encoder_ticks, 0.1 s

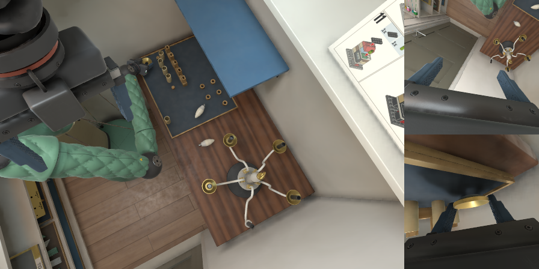R joints 38 7 -103 103 -5 -54 56, 382 352 42, 37 67 -65, -88 48 0, 65. L joints 124 1 -71 90 126 -89 43, 464 -315 933, -6 -28 -96, 83 51 -20, 110. Torso joints 916. Base. Camera 601 -399 1215, 5 24 -97, 99 -11 2
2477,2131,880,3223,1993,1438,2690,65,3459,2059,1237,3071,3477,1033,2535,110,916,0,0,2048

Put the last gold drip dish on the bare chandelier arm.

2490,2168,892,3273,2021,1397,2706,60,3459,2059,1236,3072,3476,1033,2535,110,916,0,0,2048
